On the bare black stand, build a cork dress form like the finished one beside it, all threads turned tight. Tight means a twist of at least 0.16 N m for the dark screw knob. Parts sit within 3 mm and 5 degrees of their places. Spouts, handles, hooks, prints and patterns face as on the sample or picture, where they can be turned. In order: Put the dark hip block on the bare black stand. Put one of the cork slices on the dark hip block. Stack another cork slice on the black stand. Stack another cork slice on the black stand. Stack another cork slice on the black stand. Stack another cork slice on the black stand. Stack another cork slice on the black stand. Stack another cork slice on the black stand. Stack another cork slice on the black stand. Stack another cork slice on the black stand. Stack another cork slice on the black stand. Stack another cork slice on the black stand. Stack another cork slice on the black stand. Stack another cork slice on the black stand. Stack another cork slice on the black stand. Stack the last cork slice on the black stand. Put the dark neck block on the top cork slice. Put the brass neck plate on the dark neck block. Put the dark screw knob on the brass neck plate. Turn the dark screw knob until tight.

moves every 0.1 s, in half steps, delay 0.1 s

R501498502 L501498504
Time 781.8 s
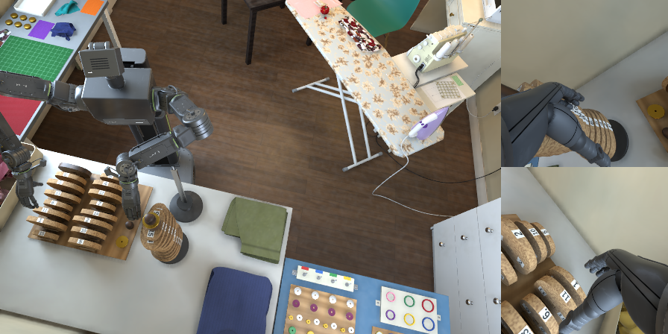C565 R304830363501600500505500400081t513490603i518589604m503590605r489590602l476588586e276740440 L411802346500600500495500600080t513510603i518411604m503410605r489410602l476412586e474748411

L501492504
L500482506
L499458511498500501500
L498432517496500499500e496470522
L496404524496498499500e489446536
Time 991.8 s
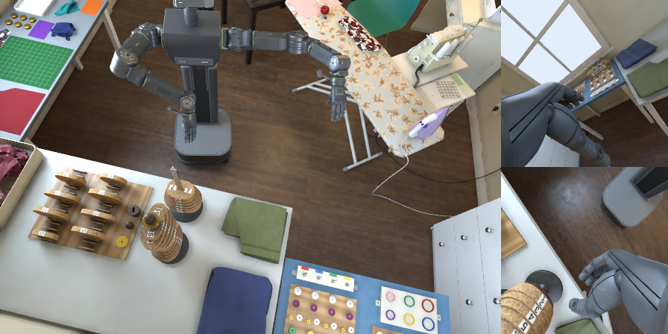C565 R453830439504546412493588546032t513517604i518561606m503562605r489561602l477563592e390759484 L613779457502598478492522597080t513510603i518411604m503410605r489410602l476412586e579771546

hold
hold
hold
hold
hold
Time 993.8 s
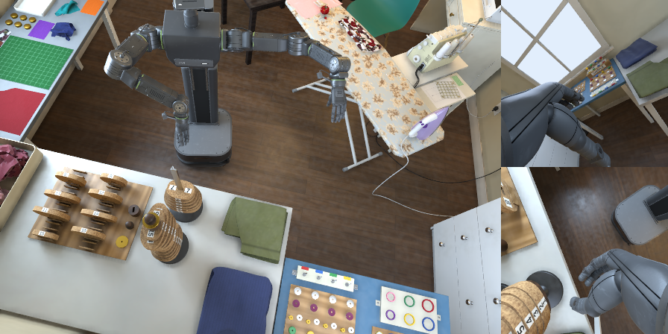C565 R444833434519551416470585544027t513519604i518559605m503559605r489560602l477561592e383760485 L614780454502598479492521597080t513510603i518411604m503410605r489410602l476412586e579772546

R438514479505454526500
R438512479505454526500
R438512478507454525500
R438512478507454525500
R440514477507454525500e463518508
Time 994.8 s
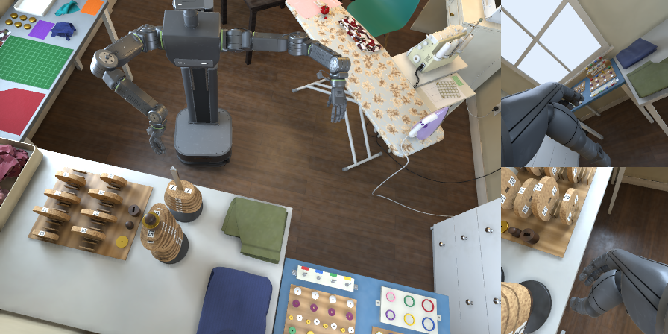C565 R422839425545569443423563515028t513519604i518559605m503559605r489560602l477561592e366766489 L614780455502598479492521597080t513510603i518411604m503410605r489410602l476412586e579772546

R440514479505454526500
R440512477505454526500
R442512478505454526500e474524509
R442512478505454526500e477528506
R442514478505454526500
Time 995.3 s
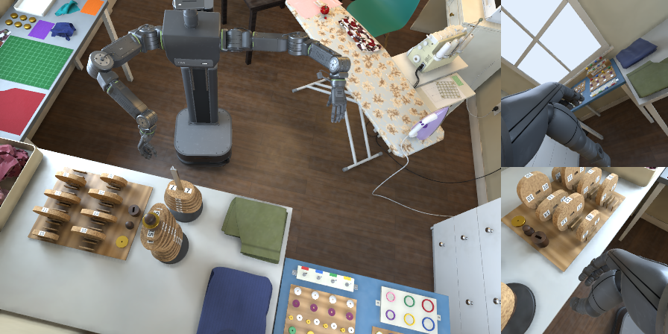C565 R411842421548578459413549493028t513519604i518559605m503559605r489560602l477561592e362768490 L614780455501598479492521597080t513510603i518411604m503410605r489410602l476412586e579772546

R442512477504454524500
R442514477507454525500
R442512478507454525500e488518503
R442512478505454526500e486524504
R444512478505454526500
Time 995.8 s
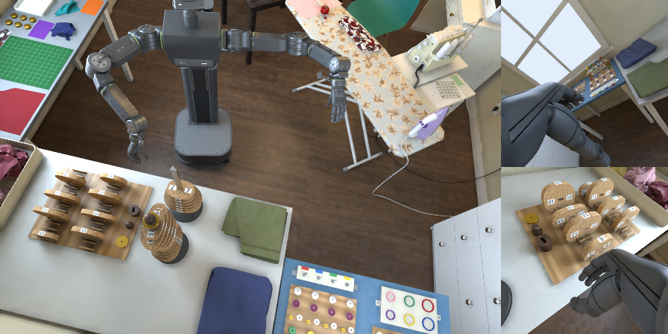C565 R399846416543588479413534464028t513519604i518559605m503559605r489560602l477561592e358773492 L614780455502598479492521597080t513510603i518411604m503410605r489410602l476412586e579772546

R442514478505454526500
R444514476505452526500
R444514478504452524500
R444514478504454524500
R444514478505454526500
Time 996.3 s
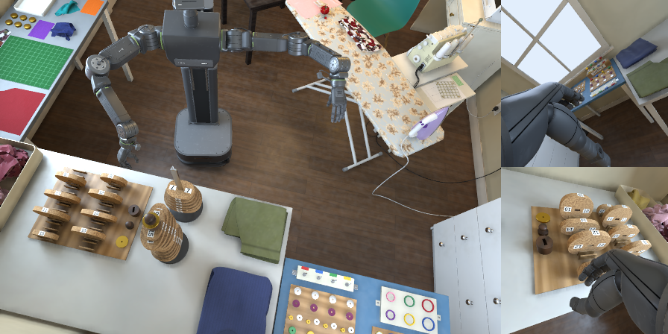C565 R389849412533594493423523440028t513519604i518559605m503559605r489560602l477561592e357776492 L614780455502598479492521597080t513510603i518411604m503410605r489410602l476412586e579772546

R444514478505454526500
R445514480505454526500
R445514480505454526500
R445514480505454526500e501524498
R445514480505454526500e501528498
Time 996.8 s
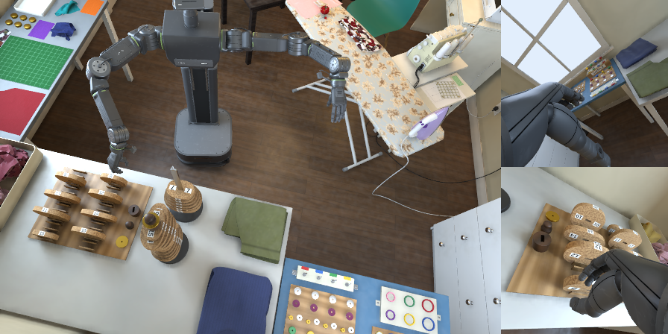C565 R378852408516599505443513419028t513519604i518559605m503559605r489560602l477561592e357779492 L614780455502598479492521597080t513510603i518411604m503410605r489410602l476412586e579772546

R445514480505454526500e503532495
R447514479504454524500e506530492
R450514483504456524500e507526494
R455512485503462520500e509518494
R464508489502470516500
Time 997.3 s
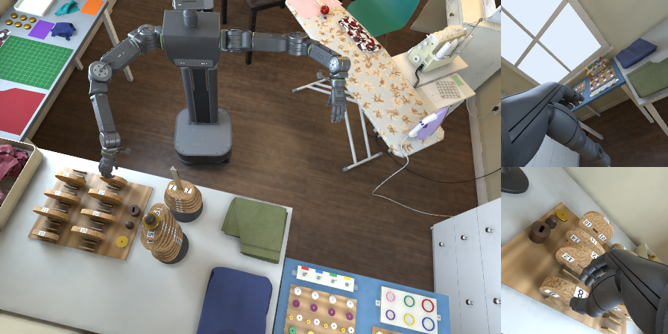C565 R366855403495599511471509405028t513519604i518559605m503559605r489560602l477561592e357784491 L614780454502598479492521597080t513510603i518411604m503410605r489410602l476412586e579772546

R475506492501480512500
hold
hold
R496498501500498500500
hold
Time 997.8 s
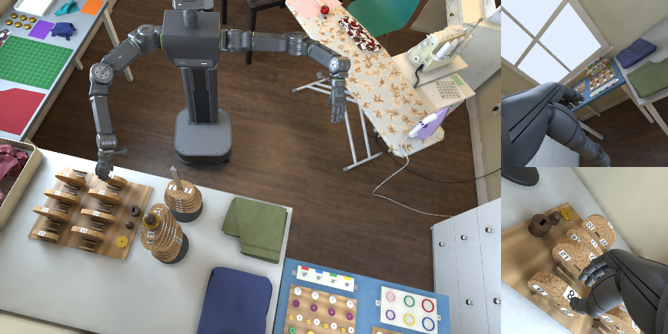C565 R363856402489599511479508403028t513519604i518559605m503559605r489560602l477561592e358785490 L614780455502598479492521597080t513510603i518411604m503410605r489410602l476412586e579772546

hold
hold
R499500502
R499508502
R497524503
R495540505
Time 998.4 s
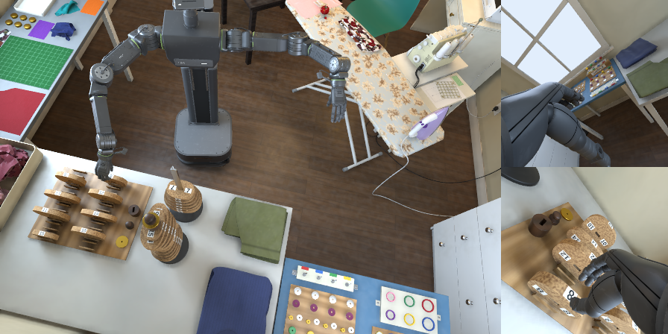C565 R363856402489599511480509402028t513519604i518559605m503559605r489560602l477561592e358786490 L614780455502598479492521597080t513510603i518411604m503410605r489410602l476412586e579772546

R495554505502500499500
R495556504
R495552504
R495540504
R497528503
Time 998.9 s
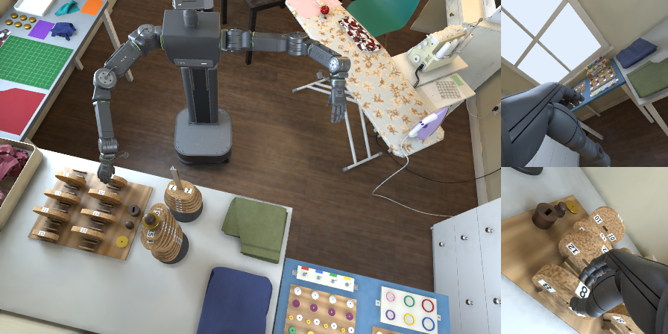C565 R362867402490599512480510403028t513519604i518559605m503559605r489560602l477561592e360791489 L614780454502598479492521597080t513510603i518411604m503410605r489410602l476412586e579772546

R497516503
R499508502
hold
hold
Rt500504500i500495500m500495500r500495500l500496500
hold
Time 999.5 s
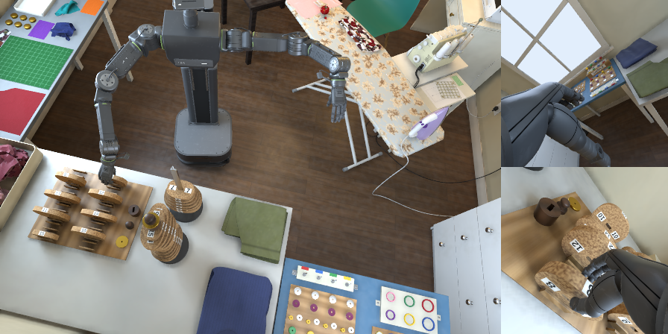C565 R362870402490599512480510403028t513519604i518559605m503559605r489560602l477561592e361794489 L614780455502598479492521597080t513510603i518411604m503410605r489410602l476412586e579772546

Rt500504500i500495500m500495500r500495500l500496500
Rt500501500i500495500m500495500r500495500l500495500
Rt500502500i500498500m500499500r500495500l500494500
Rt501511497i500495498m500499499
Rt502520494i500493497m500497498
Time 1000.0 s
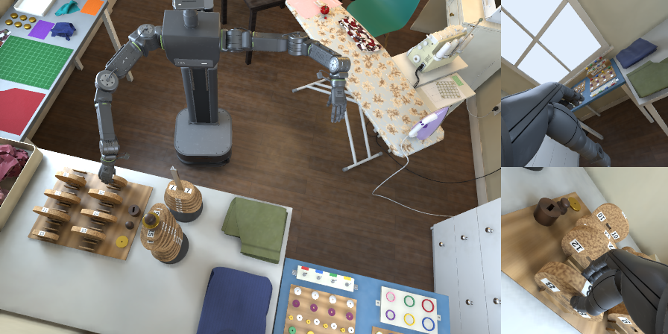C565 R362870402490599512480510403020t513521605i518553606m503553606r489552602l477553592e361794489 L614780455502598479492521597080t513510603i518411604m503410605r489410602l476412586e579772546

Rt502521493i500491497m501496498r501497499
Rt502521493i499490497m501495498r501496498l500498500
Ri499489497l500498499
R499498502500502500500
Rt501520493r500497499
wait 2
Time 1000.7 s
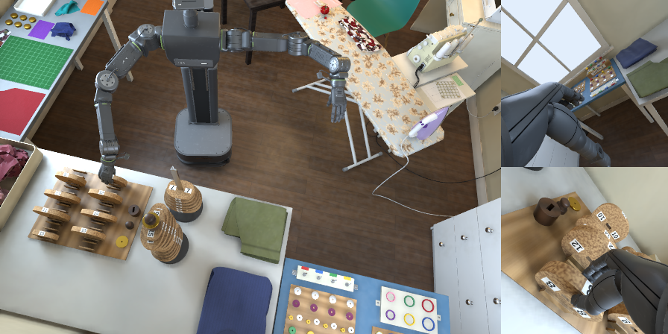C565 R362870402490599512479510403017t513523604i517553605m504553605r489553602l477551591e361794489 L614780454502598479492521597080t513510603i518411604m503410605r489410602l476412586e579772546

R499498504
hold
R499494504
R499486502
R499472502
R501458504499502498500
R505446505498506494500
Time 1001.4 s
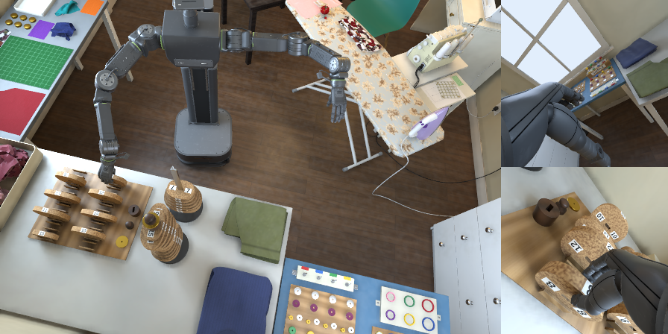C565 R361868402490599512479510403017t513523604i517553605m504553605r489553602l477551591e361793489 L614780454502598479492521597080t513510603i518411604m503410605r489410602l476412586e579772546

R512438505497512488500
R522432504497520480500
R531432506495528474500
R535434507495532468500i500489496r501497499l501500500
R538434508495536466500
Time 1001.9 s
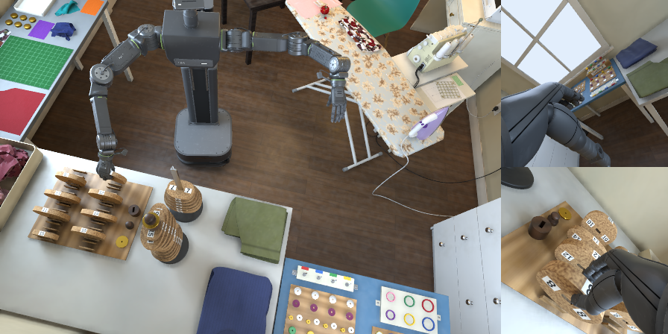C565 R365857402499599511471510405017t514524604i517553606m504553605r489552602l477551591e357786491 L614780455502598479492521597080t513510603i518411604m503410605r489410602l476412586e579772546

R539434508494536464500
R541434507494538464500
R541434507492538463500
R542434509492538463500
R542434509494536462500
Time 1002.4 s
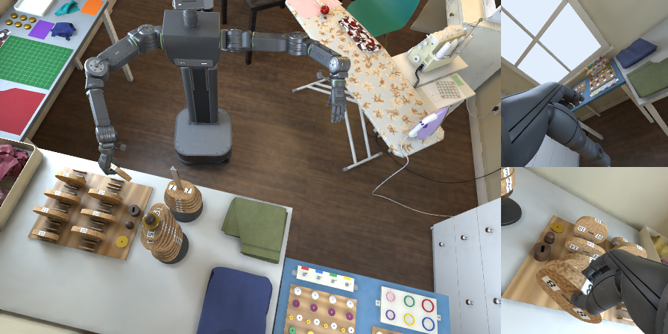C565 R374844403525597503451515414017t514524604i518554605m504553605r490552602l478551591e353781494 L614780455502598479492521597080t513510603i518411604m503410605r489410602l476412586e579772546

R542434509494536464500
R542436509494536464500e492474510
R542436509492536465500
R542438509494536462500
R544438509494538462500
